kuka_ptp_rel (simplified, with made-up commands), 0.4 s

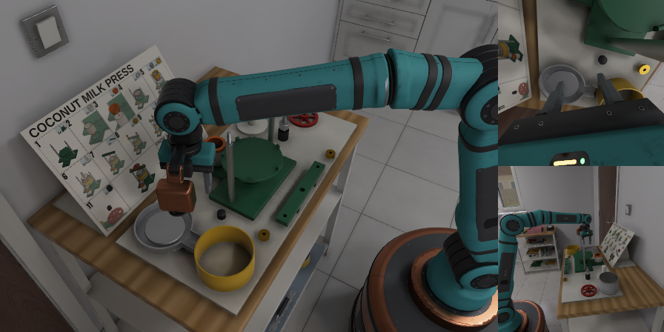R joints -39 16 84 0 80 -85, 654 472 123, 0 0 -100, -83 -56 0, 60. Camera 183 838 792, 44 -53 -72, -77 -64 0

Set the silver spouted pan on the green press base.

PTP_REL {A1 -2.98, A2 0.02, A3 2.53, A4 0.24, A5 -2.60, A6 -27.00}
